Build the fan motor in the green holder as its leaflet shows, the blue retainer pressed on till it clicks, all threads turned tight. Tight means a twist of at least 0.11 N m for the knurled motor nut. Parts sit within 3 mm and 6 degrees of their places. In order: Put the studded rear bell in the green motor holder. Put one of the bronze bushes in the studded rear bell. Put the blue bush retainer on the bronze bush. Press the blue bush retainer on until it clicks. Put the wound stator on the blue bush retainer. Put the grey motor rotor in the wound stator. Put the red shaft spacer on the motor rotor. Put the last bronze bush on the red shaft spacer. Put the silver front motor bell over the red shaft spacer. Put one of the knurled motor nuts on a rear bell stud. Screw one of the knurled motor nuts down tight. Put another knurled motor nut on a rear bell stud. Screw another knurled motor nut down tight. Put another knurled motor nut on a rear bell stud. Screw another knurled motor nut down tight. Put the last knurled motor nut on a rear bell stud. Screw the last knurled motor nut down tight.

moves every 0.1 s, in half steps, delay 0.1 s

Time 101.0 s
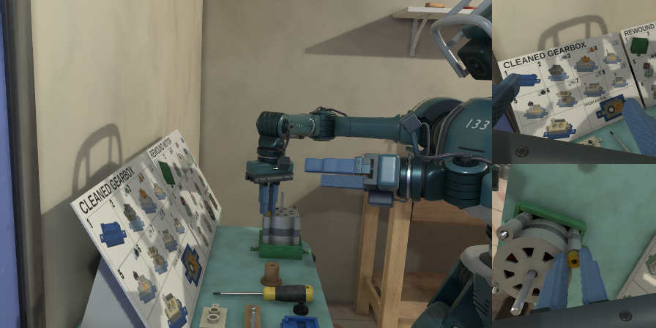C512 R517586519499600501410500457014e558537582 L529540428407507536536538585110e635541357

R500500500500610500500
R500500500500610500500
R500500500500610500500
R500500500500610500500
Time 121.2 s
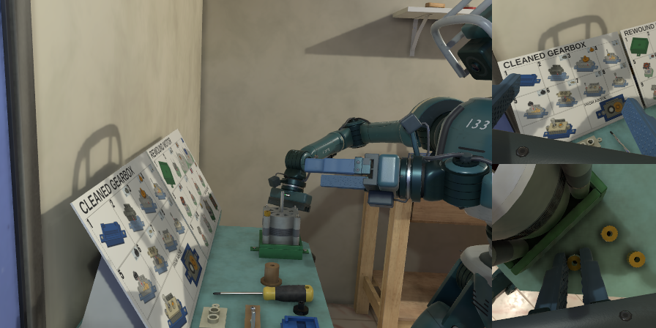C512 R531613547482594471415500552015e592546616 L529540428407507536536538585110e635541357

R500478500500502500500
R498454500500506500500
R498428500500516500500
R500406498500524500500
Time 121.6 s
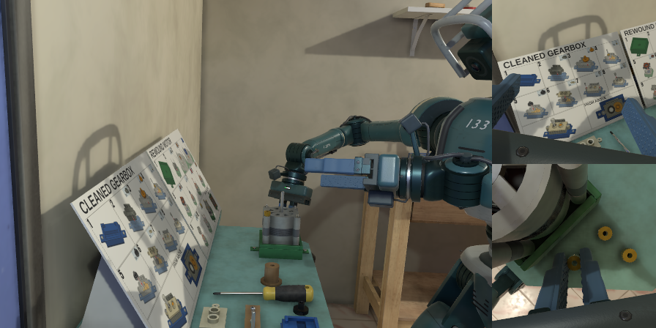C512 R530606548481594472417500556015e592544617 L529540428407507536536538585110e635541357

R502396494500530498500
R506402484500532498500
R518428460500528500500
R528458442500526500500e466486484
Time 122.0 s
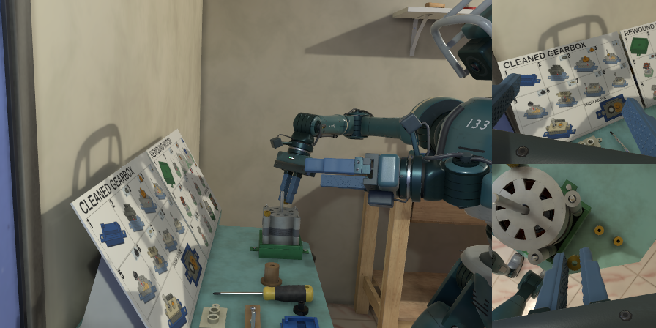C512 R531585545475594477432500573015e592540617 L529540428407507536536538585110e635541357

R524488452500520500500
R514508472500514500500
R506512488
R502506496500502500500
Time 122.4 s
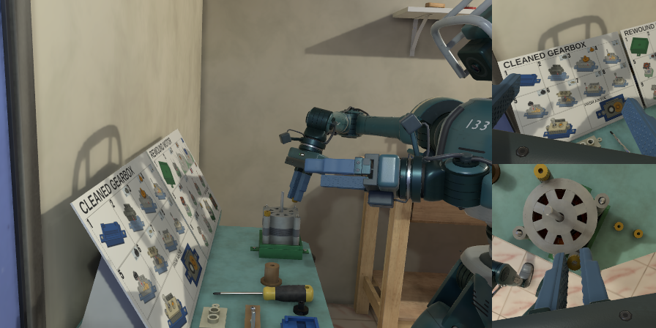C512 R536583536472594481442500581015e586538614 L529540428407507536536538585110e635541357

hold
hold
hold
R500504502
R500508502
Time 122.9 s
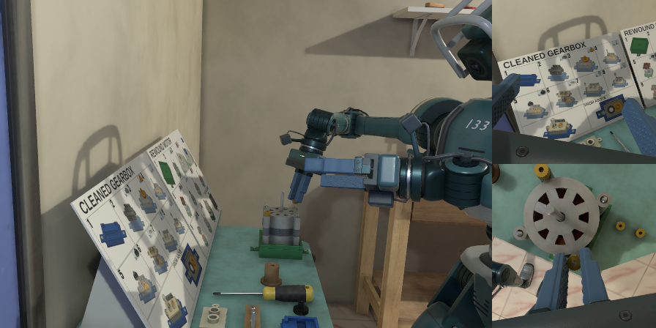C512 R536583536472594481442500582015e586538614 L529540428407507536536538585110e635541357

R502512502
R500512502
R500510500
R500506500
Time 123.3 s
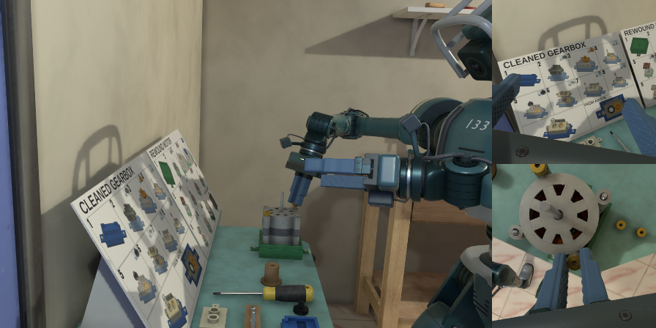C512 R536585536472594481442500582015e586539614 L529540428407507536536538585110e635541357

hold
hold
R500502500500500498510
R500502500500500498509
hold
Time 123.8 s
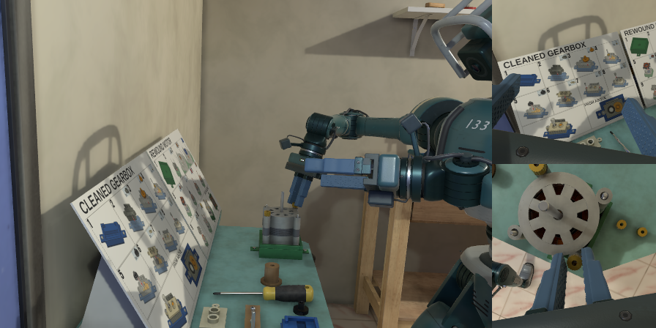C512 R536586536473594480442500582023e586539614 L529540428407507536536538585110e635541357

hold
hold
R500500500504500494500
R502502502510500486500
R502504502516500480500
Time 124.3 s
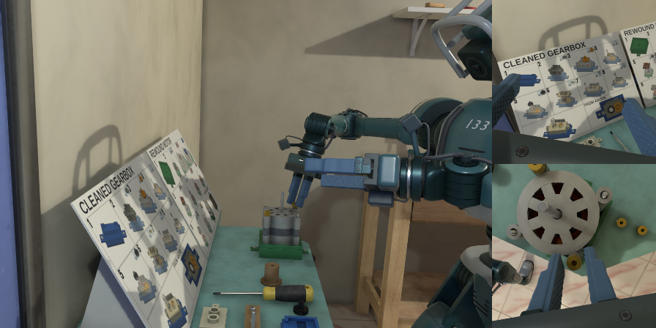C512 R536586537476595483442500582024e585539613 L529540428407507536536538585110e635541357

R502502502518500474500
R502500500518500474500
R502500500516500478500
R502500502512500484500
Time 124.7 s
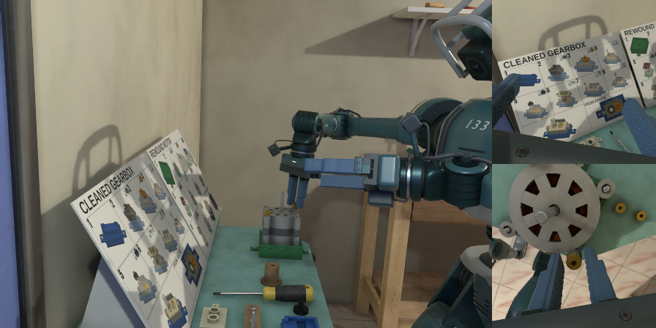C512 R536586537493600496442500582024e576539607 L529540428407507536536538585110e635541357

R502502502508500490500
R500502500504500494500
hold
hold
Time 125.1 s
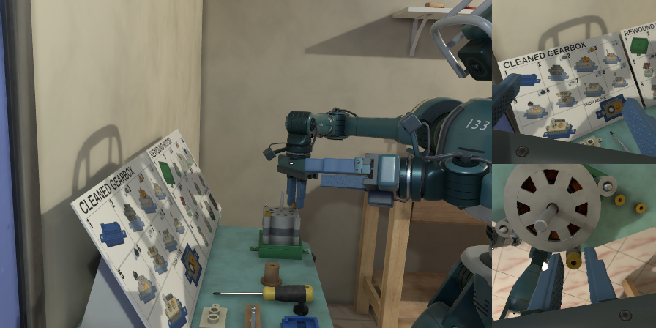C512 R537587537501600501442499582024e572539603 L529540428407507536536538585110e635541357

R500500502500494502500
R500500502500456500500
R500500500498414500500
R500500498498396500500
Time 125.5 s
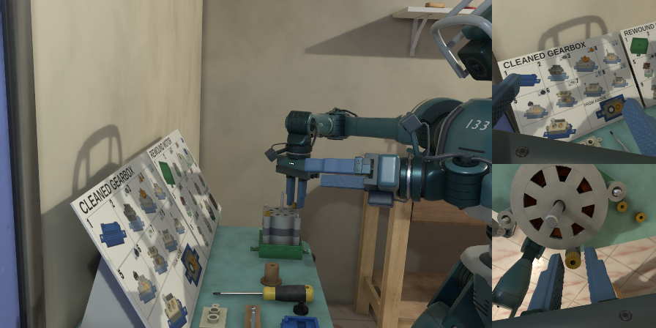C512 R537587537500600501425500566024e572539603 L529540428407507536536538585110e635541357

R500500500500394500500
R500500500500394500500e500494500
R500500500500394500500
R500500500500394500500
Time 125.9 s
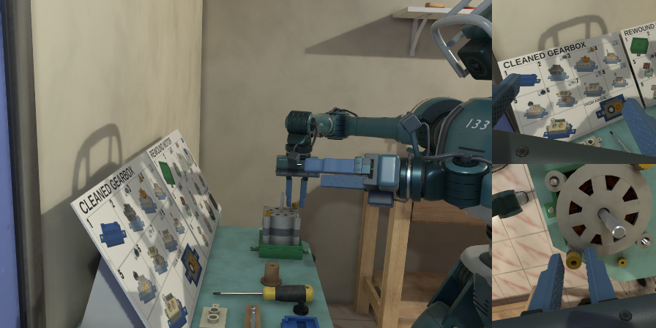C512 R537587537500600501400500492024e572539603 L529540428407507536536538585110e635541357

R500500500500392500500
R500500500500392500500
R500500500500394500500
R500500500500394498500
